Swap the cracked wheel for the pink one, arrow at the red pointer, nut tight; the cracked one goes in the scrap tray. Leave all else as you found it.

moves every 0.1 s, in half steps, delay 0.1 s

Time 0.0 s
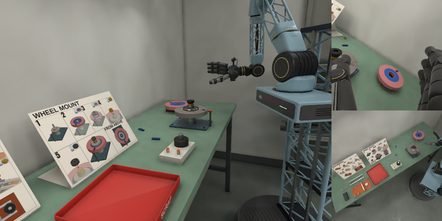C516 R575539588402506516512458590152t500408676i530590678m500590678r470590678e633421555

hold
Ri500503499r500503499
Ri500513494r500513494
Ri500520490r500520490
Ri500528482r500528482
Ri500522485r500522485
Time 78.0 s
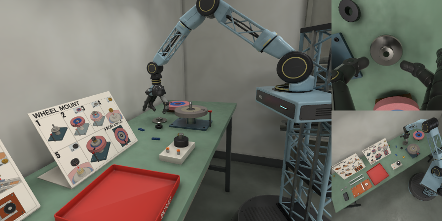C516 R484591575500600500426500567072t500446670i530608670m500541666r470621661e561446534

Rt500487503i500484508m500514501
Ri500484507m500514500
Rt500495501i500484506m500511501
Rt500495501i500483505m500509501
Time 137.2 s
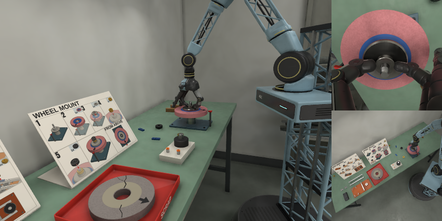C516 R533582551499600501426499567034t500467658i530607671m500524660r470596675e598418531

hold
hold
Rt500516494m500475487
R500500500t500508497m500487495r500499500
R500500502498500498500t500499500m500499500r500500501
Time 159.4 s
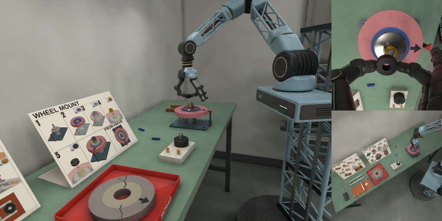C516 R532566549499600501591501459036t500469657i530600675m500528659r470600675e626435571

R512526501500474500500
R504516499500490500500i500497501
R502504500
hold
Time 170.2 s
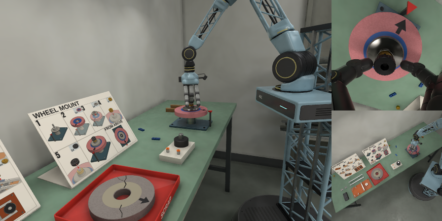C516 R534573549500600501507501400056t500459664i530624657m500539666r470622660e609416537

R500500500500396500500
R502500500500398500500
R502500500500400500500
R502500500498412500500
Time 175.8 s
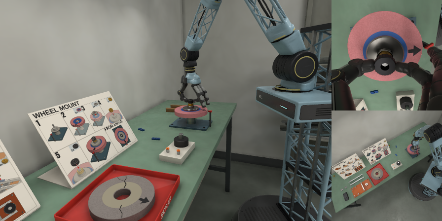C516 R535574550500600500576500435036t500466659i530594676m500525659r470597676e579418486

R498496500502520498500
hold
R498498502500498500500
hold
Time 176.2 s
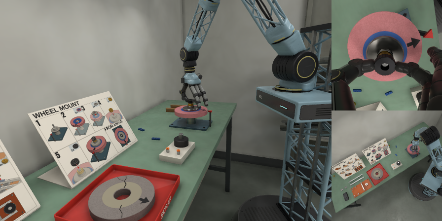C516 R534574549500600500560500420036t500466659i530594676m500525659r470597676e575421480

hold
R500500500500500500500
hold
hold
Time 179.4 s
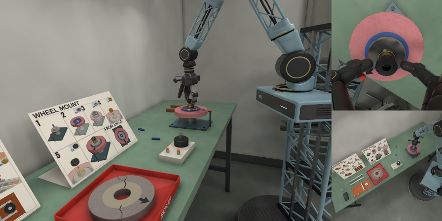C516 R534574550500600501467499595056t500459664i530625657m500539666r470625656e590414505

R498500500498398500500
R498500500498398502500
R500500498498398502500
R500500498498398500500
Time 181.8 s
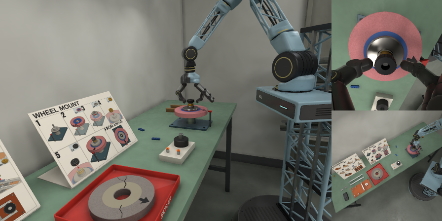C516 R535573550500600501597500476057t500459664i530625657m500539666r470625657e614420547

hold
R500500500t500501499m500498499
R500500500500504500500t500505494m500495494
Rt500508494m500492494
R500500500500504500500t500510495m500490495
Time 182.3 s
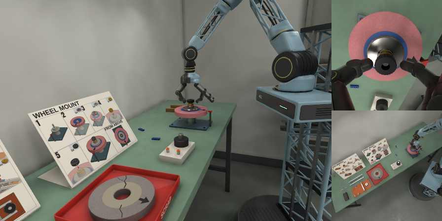C516 R535574550500600501597500475053t500460663i530625657m500537664r470625657e614420547

R500500500500504500500t500508498m500490499
R500500500500508500500t500495504m500495500
R502498498500524500500t500495504m500499500
R500498498500546502500t500502501i500496503m500491495r500496503
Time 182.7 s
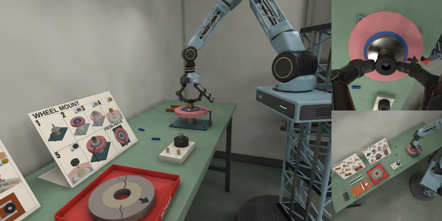C516 R535574550501600501596500472039t500466659i530625657m500528661r470625657e613420547

R498500498500574502500t500512497i500493506m500481490r500493506
R498500500502594500500t500518494i500493506m500475487r500493506
R496500499502602498500i500492506m500477488r500492506
R496498499500604500500t500516490i500492506m500475488r500492506
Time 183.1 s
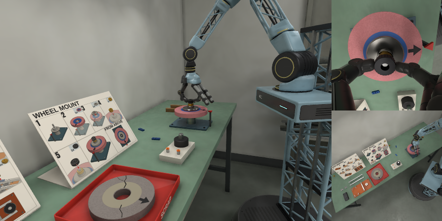C516 R535574550500600500572501431037t500465661i530619661m500526659r470619661e611418540

R498498500500604500500i500492506r500492506
R498498500500604500500i500492505r500492505
R498498500502602500500i500492505r500492505
R500498502502602500500i500492505r500492505
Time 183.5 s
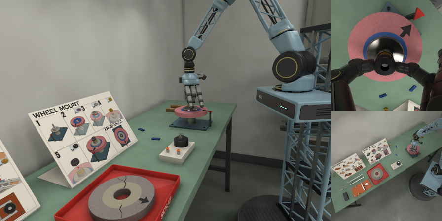C516 R534574549500600500507500400036t500465660i530610668m500525658r470610668e606416532

R500498502502602500500t500516492i500492505r500492505
R500498502502604498500i500492504r500492505
R502496502502604498500
R502498500502604500500
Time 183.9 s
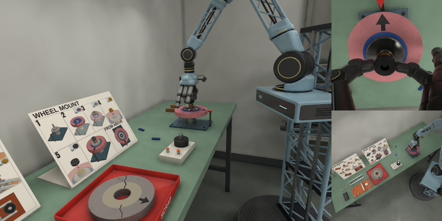C516 R534574550500600500438500422036t500465659i530601674m500525658r470601674e601414525

R502498500502604500500i500496501r500499500
R502498500500602498500
R502498500500602498500
R504498499502604500500r500498500e488496473
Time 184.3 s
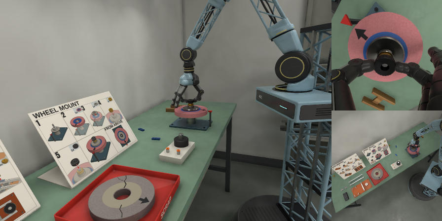C516 R533574550500600500401500484036t500465660i530595676m500525658r470597675e598414519

R504498499502604498500
R504498499500602498500
R505498497500602498500
R505498497502604500500
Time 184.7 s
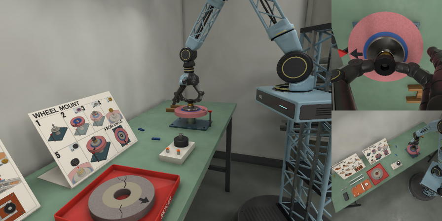C516 R533574551500600500416500555036t500465659i530594676m500525658r470595676e594414514

R503498497500604500500
R503498497500604498500
R503498497500602498500
R501498494500602498500
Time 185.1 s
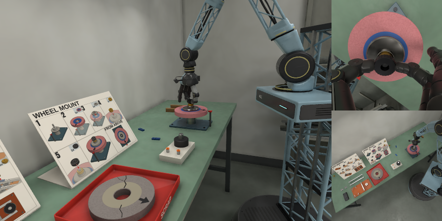C516 R534574551500600500476500597036t500465659i530594676m500525658r470595676e591414507

R501498494500602500500
R501498496500604500500
R499498496502604500500
R499498496502604500500
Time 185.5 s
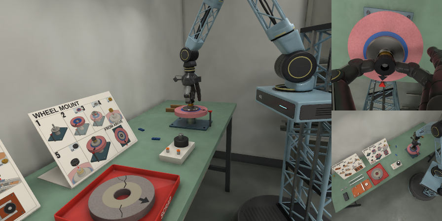C516 R535574551500600500547500588036t500466659i530594676m500525658r470595676e587415501

R499498496500602500500
R497498495500602500500
R497498497500604498500e479510465
R497498497500604498500
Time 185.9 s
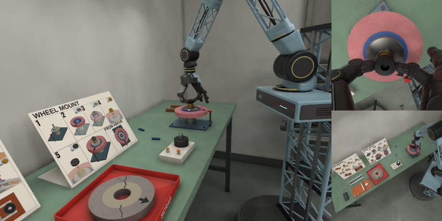C516 R535574551500600500594500533036t500466659i530594676m500525659r470595676e582416493

R497498497500602500500
R497498497502602500500
R496498499502602500500
R496498499502588500500
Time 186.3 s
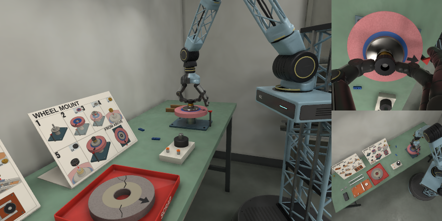C516 R535574550500600500592500461036t500466659i530594676m500525659r470595676e578419485

R496498501500570500500e466526449
R498496502500542500500
hold
hold
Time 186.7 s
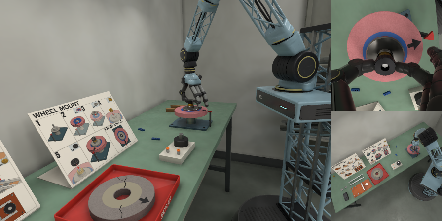C516 R535574550500600500561500421036t500466659i530594676m500525659r470595676e572423477

hold
R500500500500500500500t500515493m500475487r500499501
R500500500
hold
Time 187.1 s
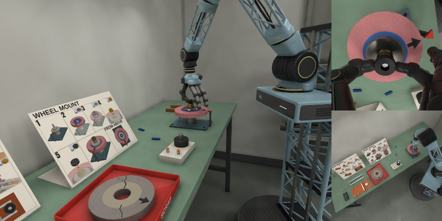C516 R535574550500600500560500420036t500466659i530594676m500525659r470595676e572423476

hold
R500500500500500500500
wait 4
R500498502500498500500t500509497m500485494e495504493
R498496502502494498500t500501500m500498500e493506486
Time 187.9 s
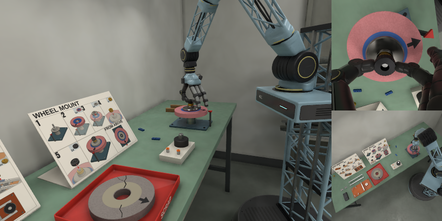C516 R535575550500600500560500420036t500466659i530594676m500525658r470595676e572424477

Rt500500501m500499500e492508482
R498498502502492500500t500499502m500499500e493506486
R500500502500474500500t500499502m500499499e502500502
R502500502500452500500t500499503m500500499e518484529
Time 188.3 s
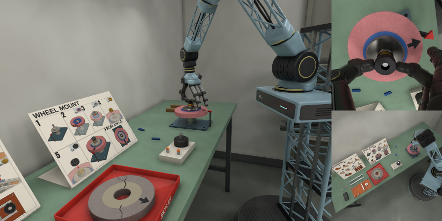C516 R534574550500600501562500422040t500464661i530594676m500527660r470594676e570425474

R501500504500426500500t500494508i500502499m500503499r500502499
R502500502498406500500t500492509i500516492m500511505r500515492
R500500502498398500500t500496505i500520489m500513508r500517491
R500500500498396500500t500499500m500510507r500517490
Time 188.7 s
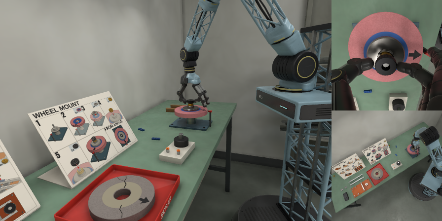C516 R535574550500600501592500460049t500459667i530598675m500531660r470598675e575421481

R502498502500396502500t500499499i500516488m500503503r500516489
R502498500500396500500t500500497i500511492m500499500r500513490
R500498502498398500500t500500496i500509494r500510492
R498500502498398500500t500502495i500505496
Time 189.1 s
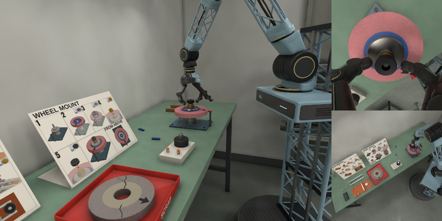C516 R535574550500600501595500533060t500457669i530619661m500540667r470620661e580417489

R500500502498398500500t500502496i500502498r500504497
R500500500498396500500i500501498m500499500r500502498
R498500500498396502500i500505496
R498500502498398502500i500505496
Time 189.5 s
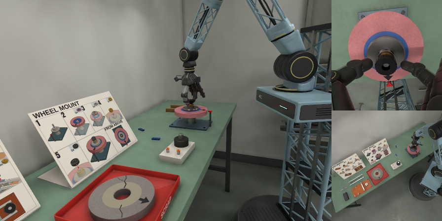C516 R534574551501600501548499588057t500459664i530621661m500539666r470624658e585416497

R500498500500398500500r500503498
R498498498500396500500
R498500498498396500500i500501499r500502498
R500500502498398500500
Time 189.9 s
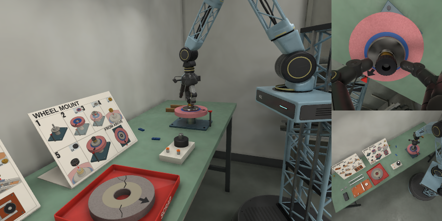C516 R534574550500600501476499597056t500459664i530625657m500539666r470624658e589414504

R500500502498398500500
R500500498498398500500
R500500498498396500500
R498500498498396500500
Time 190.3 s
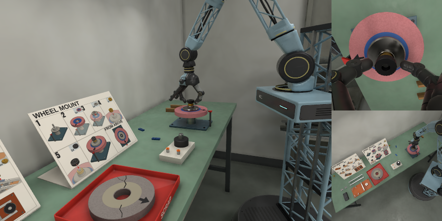C516 R534574550500600501417500555056t500459664i530625657m500539666r470625657e592414510

R498500498498398500500
R500500498498398500500
R502500498498398502500
R502500498498398502500
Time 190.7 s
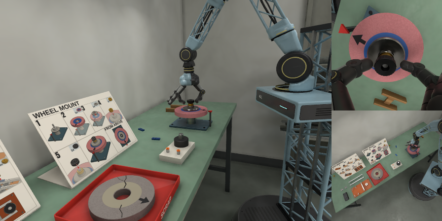C516 R534574550501600501401501484056t500459664i530625657m500539666r470625657e596414516

R500500498500398500500
R500500500500396500500
R500500500498396500500
R502498500498398500500e524506540
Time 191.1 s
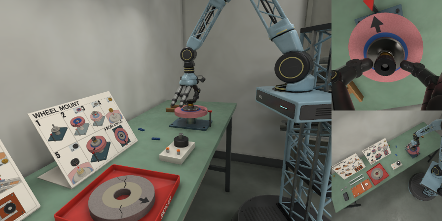C516 R534574550500600501438501422056t500459664i530625657m500539666r470625657e600414522

R502500500500398500500
R502500498500398500500
R502500498498396500500
R502500500498396500500
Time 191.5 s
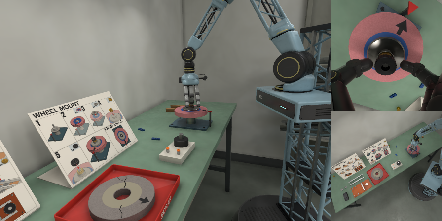C516 R534574550500600501507501400056t500459664i530625657m500539666r470625657e604415530

R502500502498398500500
R502500500498398500500
R500500500498398500500
R500500502500412500500
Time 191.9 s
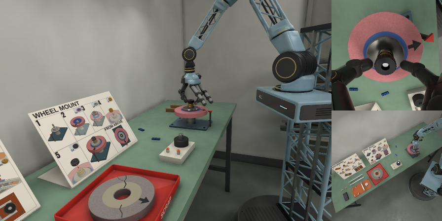C516 R535574550500600501572500431056t500459664i530625657m500539666r470625657e609417538

R500500502500432500500e526518549
R500500500500460500500
R502500502
R500500498500498502500
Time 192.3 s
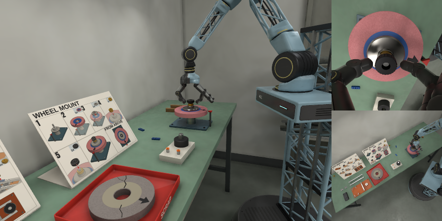C516 R535574550500600501597500475056t500459664i530625657m500539666r470625657e613420546

hold
hold
Rt500502498m500499498e504506511
R500500500500502500500t500505494m500496494
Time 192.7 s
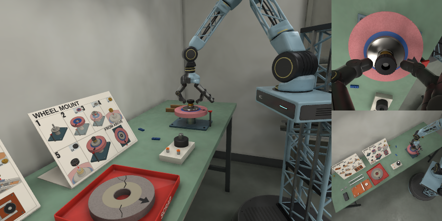C516 R535574550500600501597501476056t500459664i530625657m500539666r470625657e613420546

R500500502500504500500t500508494m500492494e506508518
R500500500500504500500t500510496m500490496e507508516
R500500500500504500500t500508498m500489498
R500500500500508500500t500500503m500490500
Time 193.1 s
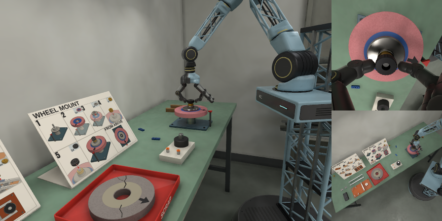C516 R535574550500600501597500474043t500466658i530625657m500532661r470625657e615422549

R500500498500524500500t500497503i500499501m500496498r500499501
R500498498500546500500t500505500i500495504m500487493r500494505
R498500498500574500500t500513496i500493506m500478488r500493506
R498500500500594500500t500516494i500493506m500476487r500493506
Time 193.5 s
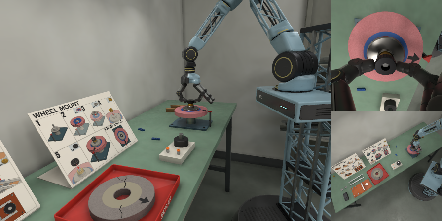C516 R535574550500600501591500458039t500465660i530624658m500527660r470624658e614421547

R498498500500604500500t500516493i500492506m500473487r500492506
R498498500500606500500t500518489i500492506m500473487r500492506
R498498500502606500500i500492506r500492506
R498498500502604498500i500492505r500492505
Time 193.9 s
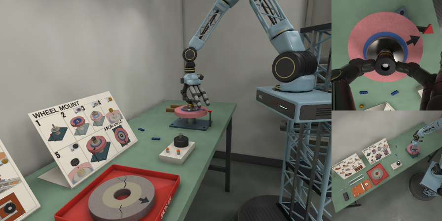C516 R534574550500600500542500409036t500467660i530614665m500526659r470614666e609417539

R498498500500604498500i500492505r500492505
R498498500500604500500i500492505r500493504
R498496502502606500500i500492504m500474488r500493504
R500496500502606500500
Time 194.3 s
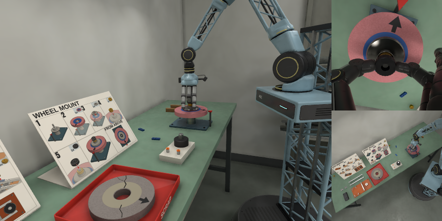C516 R534575550500600500469500405035t500467659i530605671m500526659r470605671e604416531

R500498500502604500500i500496502r500495503
R500498502502604498500i500495502r500496502
R500496502502604498500
R500496500502606498500
